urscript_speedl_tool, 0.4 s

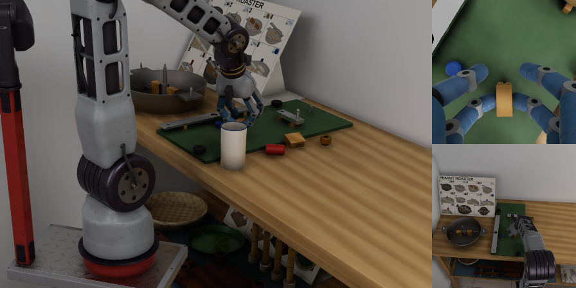R 77 600 1616, 18 91 37, 92 -2 -39, 34, tips 18 -25 146, 18 25 146, -18 14 144, -18 -14 144. Camera 656, 1 38 92, 100 -2 0

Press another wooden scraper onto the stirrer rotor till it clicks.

speedl(in_tool([0.041, -0.015, -0.067, 0.06, 0.00, -0.14]), a=5)
rq_move(186)
set_thumb([0.000, 0.000, 0.000])
set_index([0.000, 0.000, 0.000])
set_middle([0.000, 0.000, 0.000])
set_ring([0.000, 0.000, 0.000])
